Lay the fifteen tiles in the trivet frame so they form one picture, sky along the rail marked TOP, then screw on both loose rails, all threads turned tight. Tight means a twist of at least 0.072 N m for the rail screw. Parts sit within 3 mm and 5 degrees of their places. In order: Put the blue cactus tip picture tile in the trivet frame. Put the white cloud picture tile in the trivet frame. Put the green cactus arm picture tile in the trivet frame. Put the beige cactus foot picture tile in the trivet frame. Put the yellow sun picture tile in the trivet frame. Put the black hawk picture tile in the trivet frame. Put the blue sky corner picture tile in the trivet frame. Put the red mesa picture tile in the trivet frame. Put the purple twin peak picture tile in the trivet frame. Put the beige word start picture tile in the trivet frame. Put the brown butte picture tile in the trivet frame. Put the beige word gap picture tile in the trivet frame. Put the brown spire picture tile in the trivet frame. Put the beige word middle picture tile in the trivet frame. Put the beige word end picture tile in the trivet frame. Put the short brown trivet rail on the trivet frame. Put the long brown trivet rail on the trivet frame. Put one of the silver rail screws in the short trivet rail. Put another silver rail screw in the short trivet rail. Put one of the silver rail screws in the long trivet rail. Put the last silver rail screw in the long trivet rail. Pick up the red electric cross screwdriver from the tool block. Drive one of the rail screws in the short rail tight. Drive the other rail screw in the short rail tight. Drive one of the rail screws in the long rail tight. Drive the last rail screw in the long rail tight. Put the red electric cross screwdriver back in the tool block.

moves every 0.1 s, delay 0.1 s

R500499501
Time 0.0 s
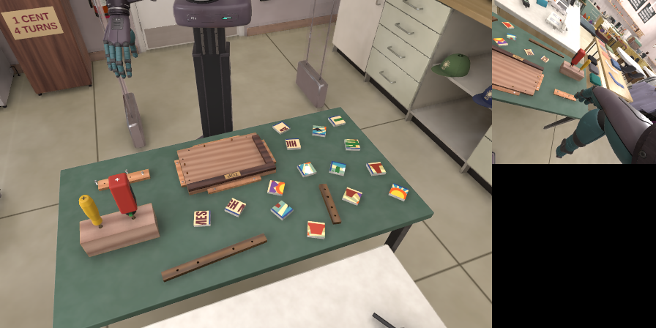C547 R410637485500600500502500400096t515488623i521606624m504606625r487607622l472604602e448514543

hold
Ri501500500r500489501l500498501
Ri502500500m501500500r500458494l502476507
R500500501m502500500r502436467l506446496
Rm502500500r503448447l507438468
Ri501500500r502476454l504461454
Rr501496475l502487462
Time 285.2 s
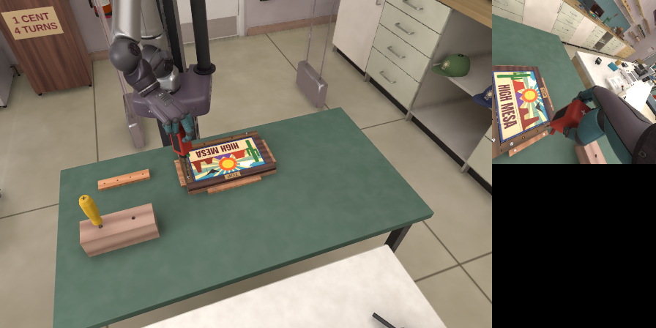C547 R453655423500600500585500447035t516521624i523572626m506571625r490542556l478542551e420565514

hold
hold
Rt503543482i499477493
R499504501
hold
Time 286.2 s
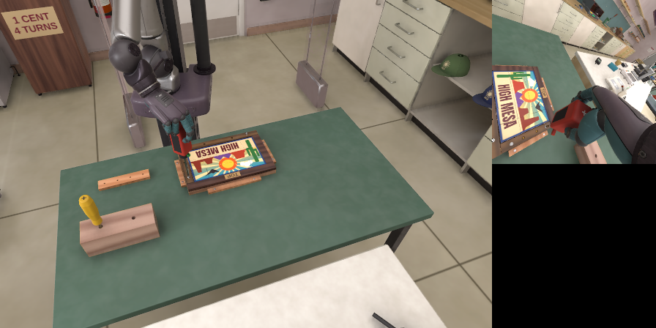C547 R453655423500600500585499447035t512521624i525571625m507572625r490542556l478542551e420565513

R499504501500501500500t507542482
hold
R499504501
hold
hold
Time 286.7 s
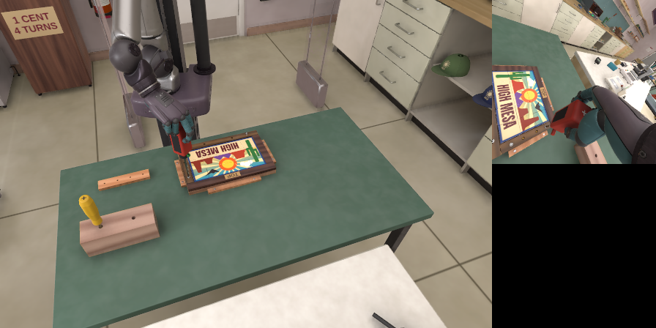C547 R453655423501600499584499446035t513521624i525571625m507572625r490542556l478542551e420565514

R499504501t508543482
hold
hold
hold
R499504501
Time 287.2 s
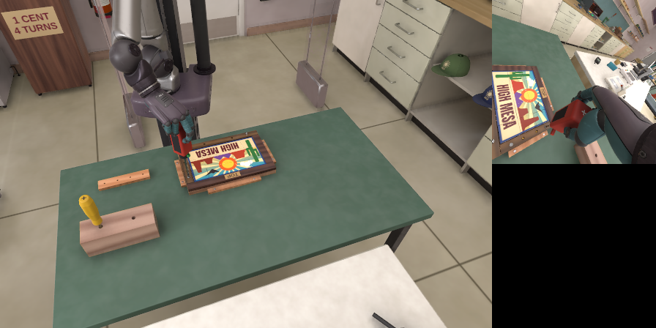C547 R453655423501600499584499446035t514521624i525571626m507572625r490542556l478542551e420565514

hold
hold
R499504501
hold
hold
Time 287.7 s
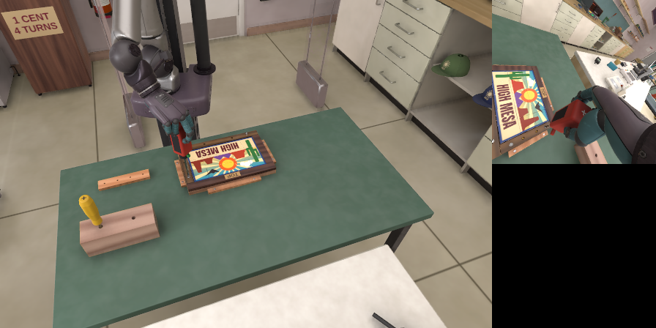C547 R453655423501600499584499446035t514521624i525571626m507572625r490542556l478542551e420565514

R499504501
hold
hold
R499505501
hold
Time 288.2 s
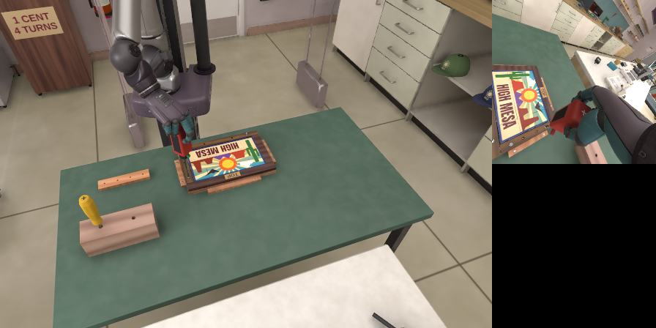C547 R453656423501600499584499446035t514521624i525571626m507572625r490542556l478542551e420565513

R499504501501501500500
hold
hold
Rt508543482
R500504501
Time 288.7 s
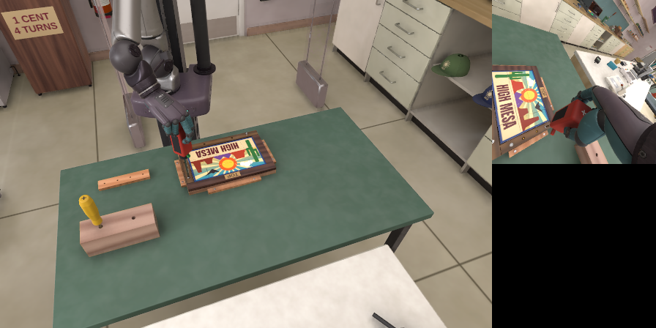C547 R453656423501600500584499446035t515521624i525571626m507572625r490542556l478542551e419565513

hold
hold
R499504501
hold
hold
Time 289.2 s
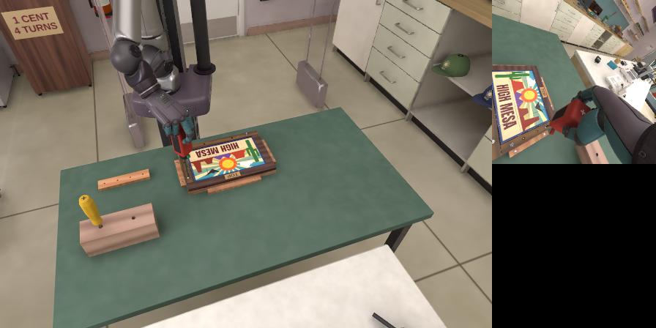C547 R453656423500600500584500446035t517521624i525572626m507571625r490542556l478542551e419565513

hold
R499499500500500500500
hold
hold
Rt514543482m497476491
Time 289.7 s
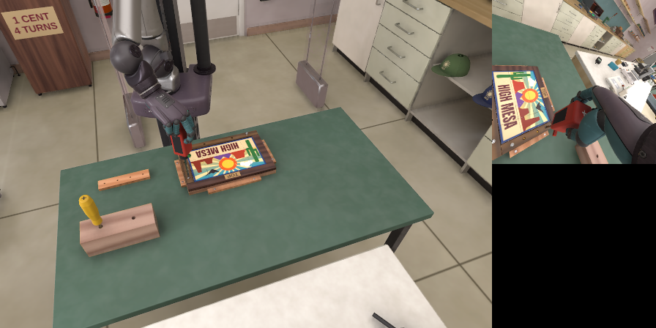C547 R454656423501600500585500447035t509521624i526570625m508573626r490543556l478542551e419565513

R498499499
R498499499499500500500t516543482i495479493
R498499499499492500500
R498499500500483500500
R499499500500477500500m500479491
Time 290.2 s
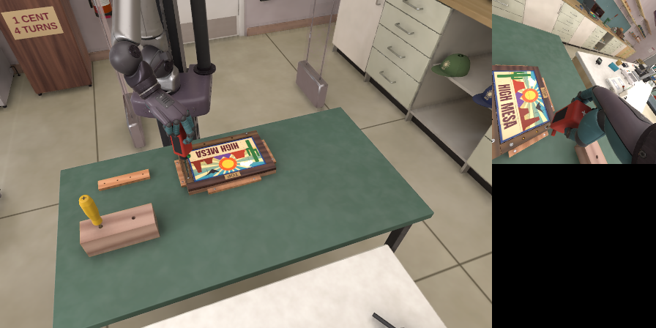C547 R454656423501600500587499451035t515521624i523571626m505571626r490543556l478542551e418565511

R499499500500474500500
R499499500500472500500t506544481m500481492
R499498500500474500500
R500496501500481500500t500544481m499483493
R500495501
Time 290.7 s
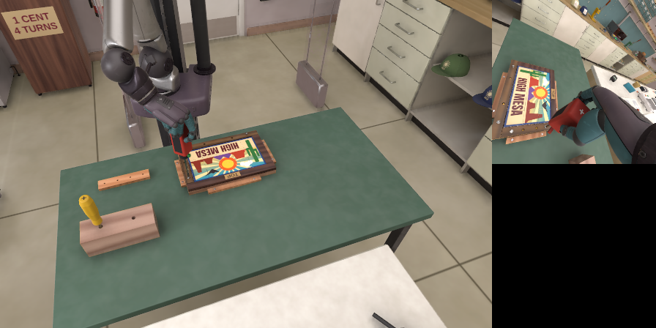C547 R453656423500600500598500483035t523521624i522572626m505569625r490543556l478542551e414567502

Rt498543482i499476492
hold
Rt498543481
Rt498543482
R499498501
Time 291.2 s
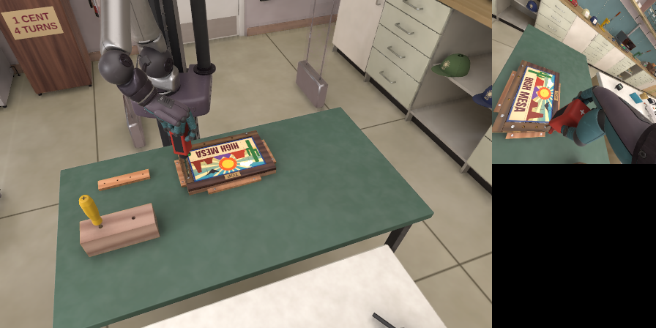C547 R454655423500600500599500489035t520521624i523572626m505570625r490543556l478542551e413567501

hold
R499497501
R499494501
R499491503
R499488509
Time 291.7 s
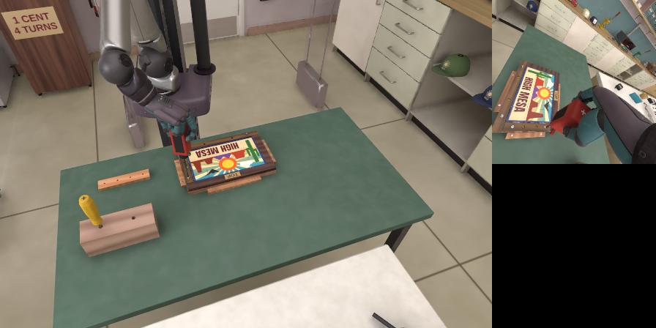C547 R454654422500600500599500489035t516521624i523572626m505571625r490543556l478542551e414567501

R498487519500499500500
R497489534500498500500
R496491546t502542482m500480492
R496495556500497500500
R496497557
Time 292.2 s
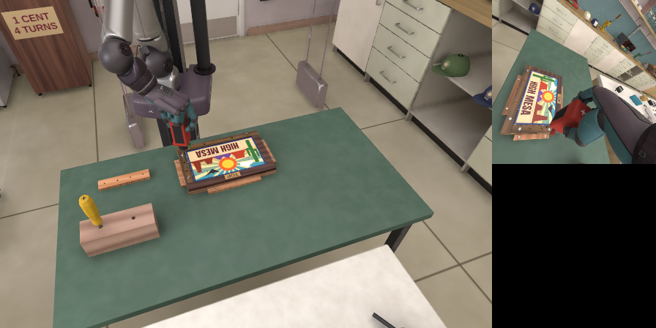C547 R453651430500600500599500490035t516521624i523572626m505571625r490543556l478542551e418565510

R496501549500498500500
R497504537
R498505523500499500500
R498505512
R499503505
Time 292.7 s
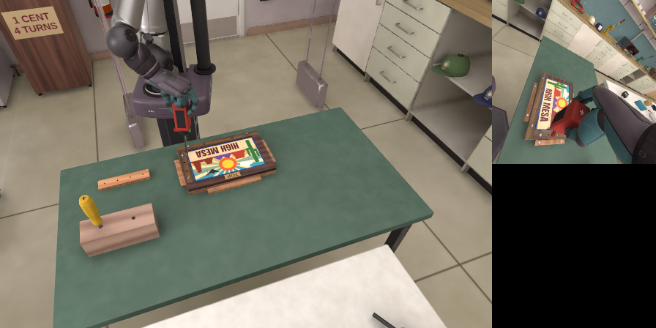C547 R452652448500600499600500492035t512521624i524571625m506572626r490543556l478542551e427566527

hold
hold
hold
Rt507543483i497478493m500479492
hold
hold
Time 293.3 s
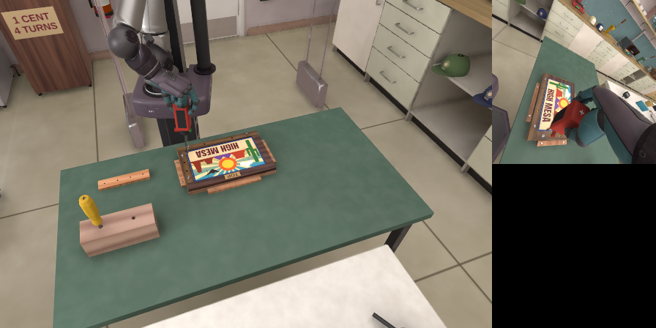C547 R452653448500600500600500492035t513521624i523571625m506572626r490543556l478542551e427566527

hold
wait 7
Rt507543482
hold
hold
R492499501
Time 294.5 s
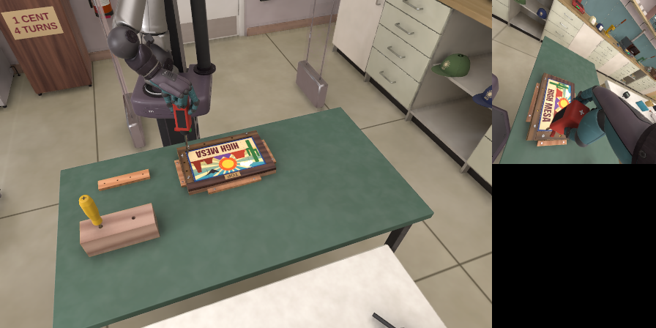C547 R452653448500600500600500493035t514521624i523571625m506572626r490543556l478542551e427566527

R485499502
R481500503
R481501503
R487501503
R492501501
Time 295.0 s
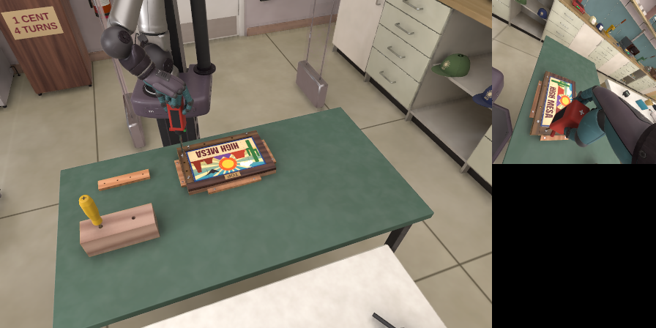C547 R447653449500600499600500493035t514521624i523571625m506572626r490543556l478542551e428566527

R497501500
R499502500
R499504500
R499505500
R499505500
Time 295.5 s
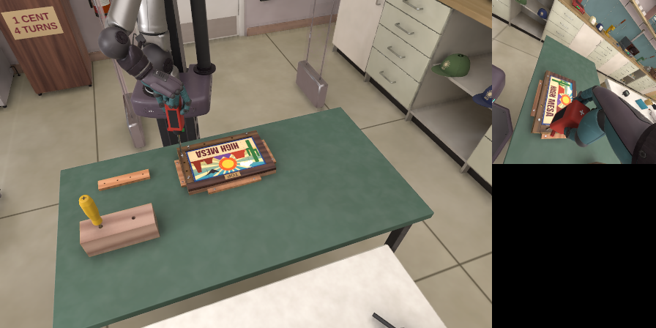C547 R446653449500600499600500492035t514521624i523571625m506571625r490543556l478542551e428566527

hold
Rt508543482i498478493
hold
hold
R499500500
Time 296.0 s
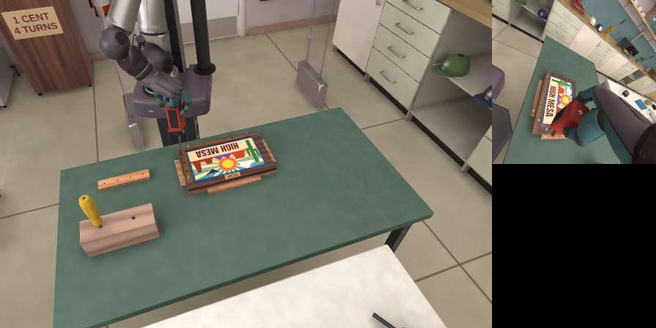C547 R446654449501600499600499492035t516521624i523571625m506571625r490543556l478542551e427566527

R501496501
R506492503501499500500
R512490505
R517491506t504544482
R518496507500499500500
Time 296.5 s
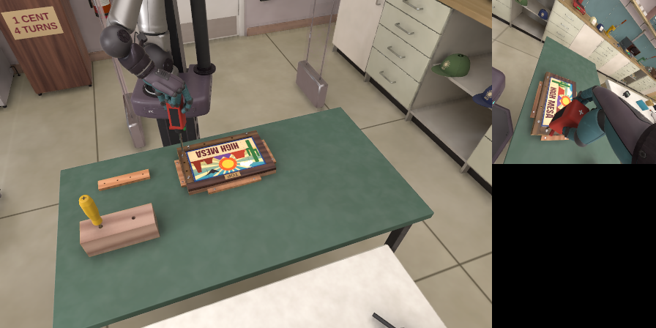C547 R449652450500600500600500493035t517520624i523571625m506571625r490543556l478542551e428566529

R513500506
R507502504500499500500
hold
hold
Rt503544482
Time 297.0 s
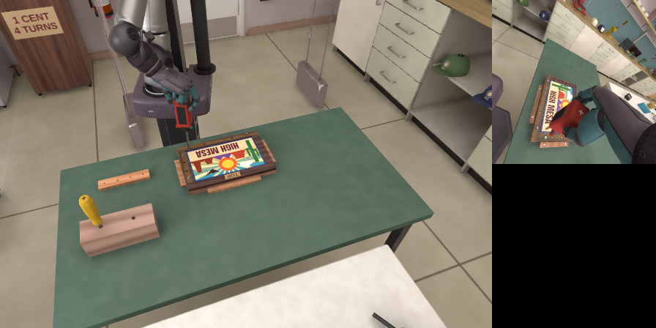C547 R453652451500600500600500494035t517521624i523571625m506571625r490543556l478542551e428566530

R499499500
hold
hold
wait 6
R493500497
R487500493
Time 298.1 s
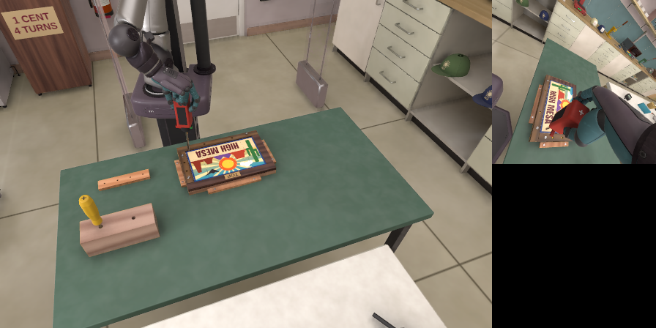C547 R452652451500600500600500494035t515521624i523571625m507571625r490543556l478542551e428566529

R482501490
R483502490
R488503493
hold
R497502498
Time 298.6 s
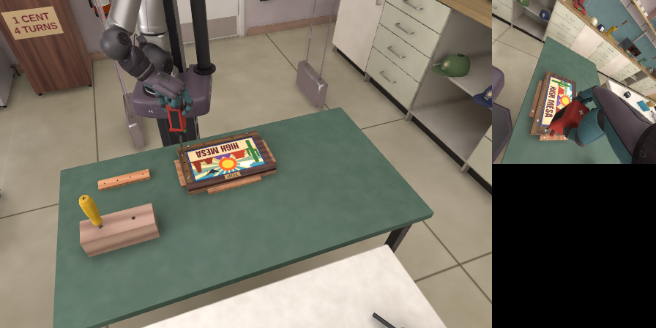C547 R447653448500600500600500494035t515521624i523571625m507571625r490543556l478542551e426566525

hold
R499502500
R500503500
hold
hold
R499503501
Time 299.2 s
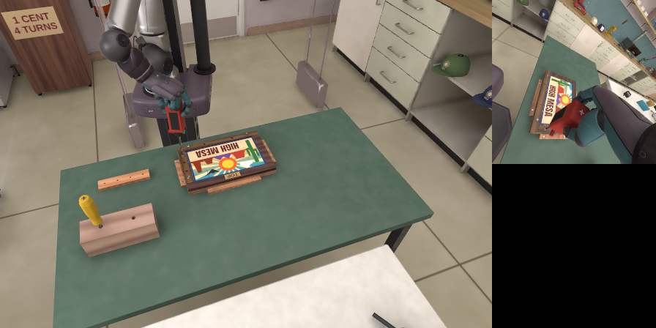C547 R447654447500600500600500494035t515521624i523571625m507571625r490543556l478542551e426565524

hold
hold
R499499501
R500495501
R506491503
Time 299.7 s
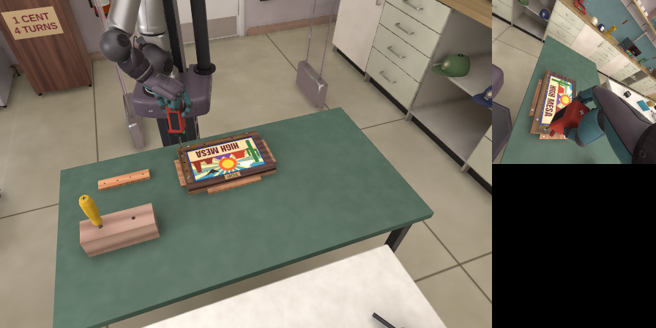C547 R447654447500600500600500494035t515521624i523571625m507571625r490543556l478542551e426566525

R512488505
R517490507
R517495507
R513500506
R507502504
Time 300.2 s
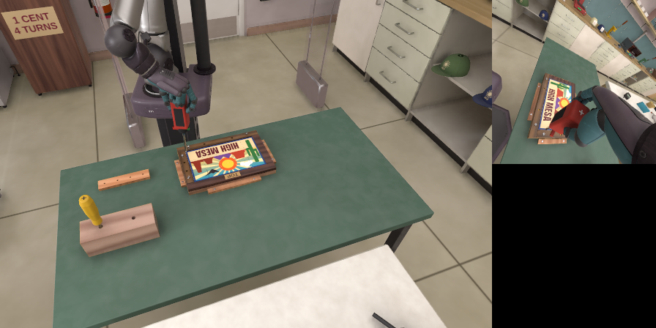C547 R452651449500600500600500494035t515521624i523571625m507571626r490543556l478542551e427566528

hold
hold
hold
R499499500
hold
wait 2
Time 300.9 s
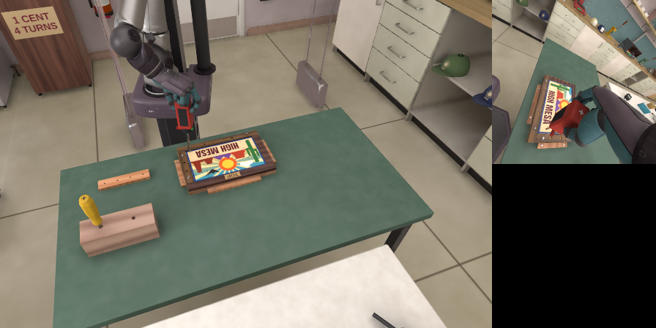C547 R454652450500600500600500494035t515521624i523571625m507571626r490543556l478542551e427566528

R492500498
R485500496
R480501494
R480502495
R486502496
R492502498
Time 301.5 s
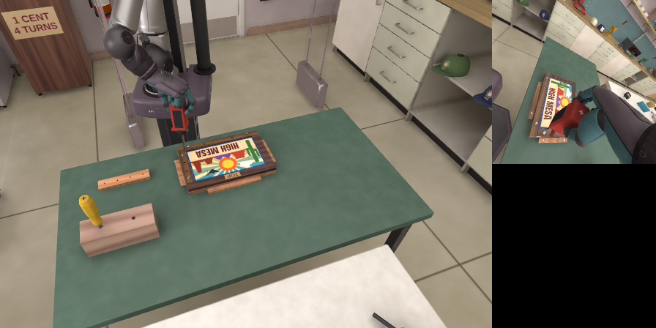C547 R448653448500600500600500494035t515521624i523571625m507571626r490543556l478542551e426566525

R497502499
hold
R499502500
R499503500t504543482i498479494
hold
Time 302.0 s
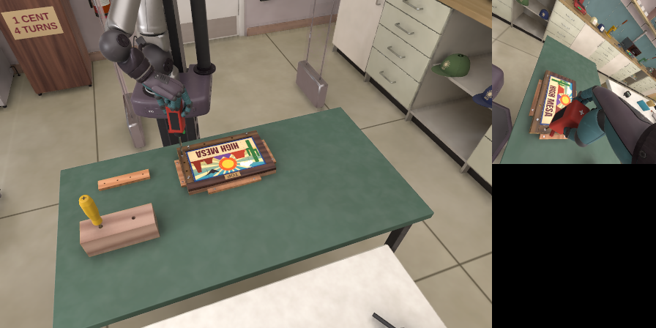C547 R447654447500600500600500494035t515521624i523571625m507571626r490543556l478542551e425566524

hold
hold
hold
hold
hold
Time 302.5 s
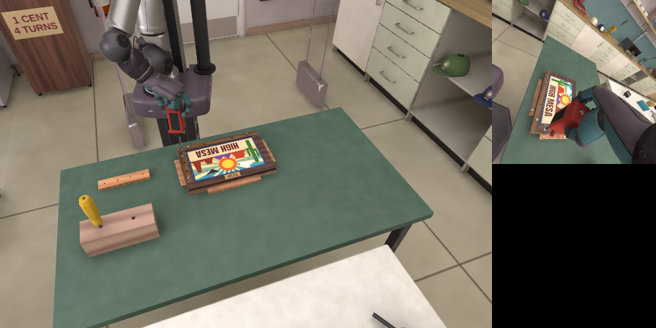C547 R447654447500600500600500494035t514521624i524571625m507571626r490543556l478542551e425565524

hold
hold
hold
hold
Rt507543482m498478491
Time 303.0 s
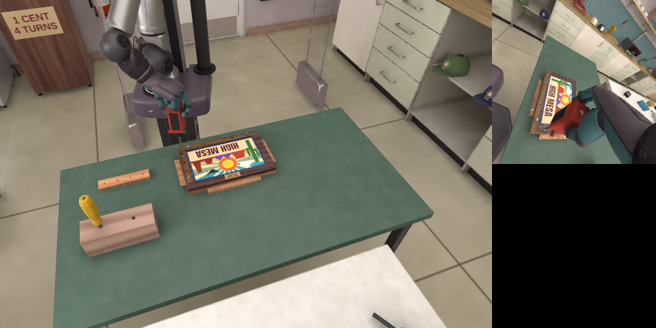C547 R447654447500600500600500494035t514521624i524571625m507571626r490543556l478542551e425565524

hold
hold
hold
Rm500480492
hold
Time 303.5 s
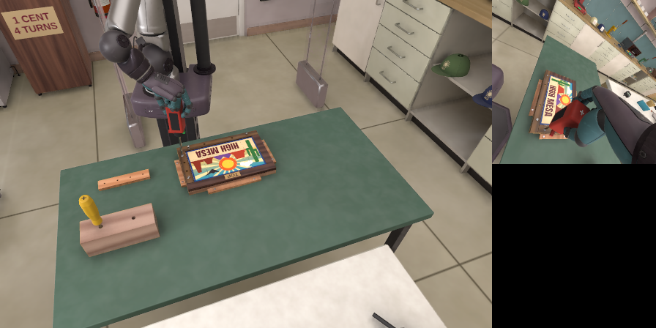C547 R447654447500600500600500494035t515521624i524571625m505571626r490543556l478542551e425565524

hold
hold
hold
hold
hold
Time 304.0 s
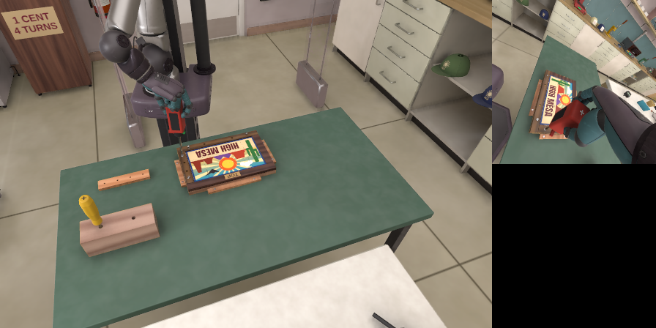C547 R447654447500600500600500494035t515521624i524571625m504571626r490543556l478542551e425565524

hold
hold
hold
hold
hold
